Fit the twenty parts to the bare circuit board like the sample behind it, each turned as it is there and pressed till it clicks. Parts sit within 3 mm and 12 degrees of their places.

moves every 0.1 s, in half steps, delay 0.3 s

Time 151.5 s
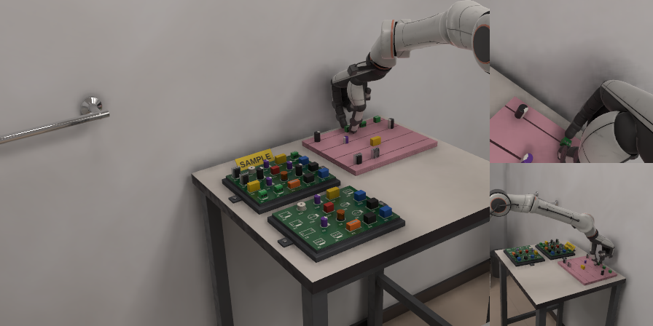C527 R555661610497600504450495587004t521548677i522584678m509562605r486557594l470556585e600575483

Rt501506498i501494498m500500499r500500499l501500499
Rt501513495i502488495m500500496r500500496l501500496
Rt502518493i503483493m500499495
Ri503484494m500500495r500500496l501501496
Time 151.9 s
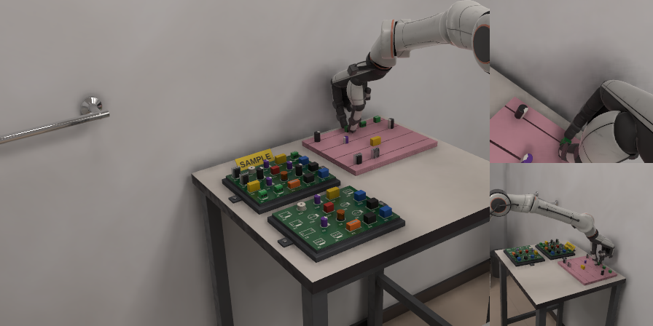C527 R555660610497600504450495587000t521552677i522582679m509562605r486557594l470556585e600575483

Rm500500495r500500496l501501496
Rm500500496r500500496
Rm500500496r500501496l500501497
R500496498t502516495m500500496r500501496l500501497
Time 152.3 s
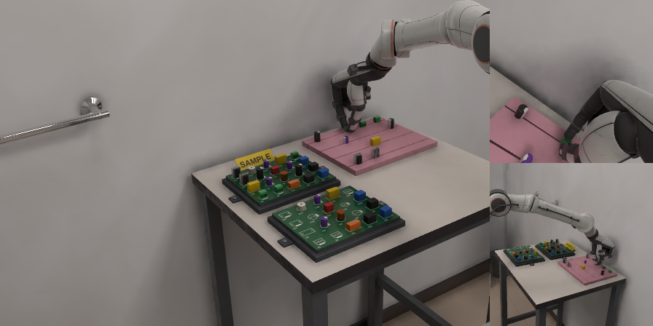C527 R555661610497600504450495587000t521554676i523581677m509562600r486557589l470556580e600575483

R500482498
R500466496500502500500m500500496r499501496l500501497
R499450488500508500500m500500496l500501497
R497444476500516500500
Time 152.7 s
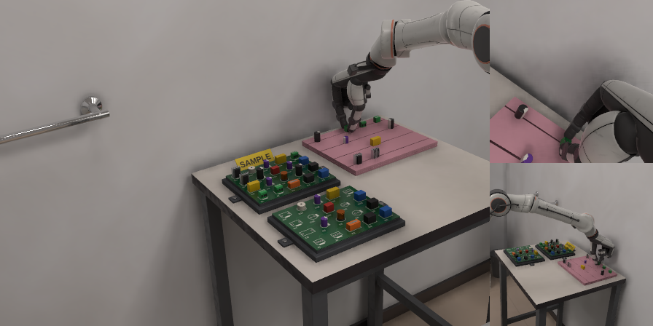C527 R554660610497600504450495587000t521554676i523581678m509562595r486558584l470558576e600575483

R494460460500528500500m500501497r500502498l500501499
R492480448500536498500
R489494442500540498500
R489494440500540498500
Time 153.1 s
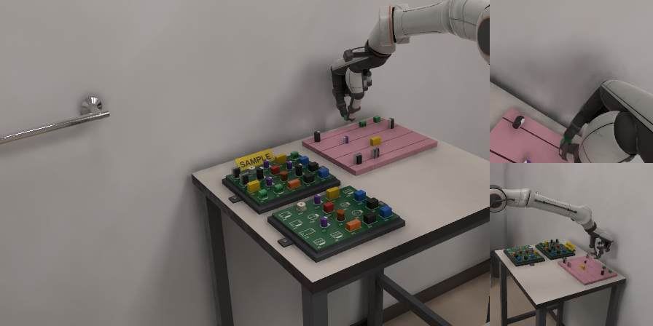C527 R554650607497600505458495591000t521553676i523581678m509562591r486558581l469559573e600571478

R489498440498540498500
R489500440498542498500
R489500436500546498500
R486500427500552496500
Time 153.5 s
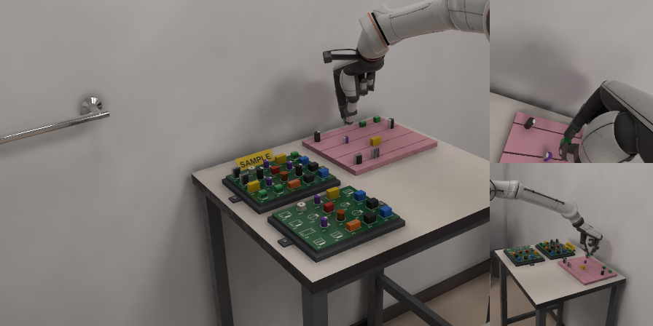C527 R551648595498600505487494599000t521553676i523581678m509563589r486560580l469560572e598562466

R484500415498560496500
R484500409498566498500
R483498405498570498500
R483500403498570496500
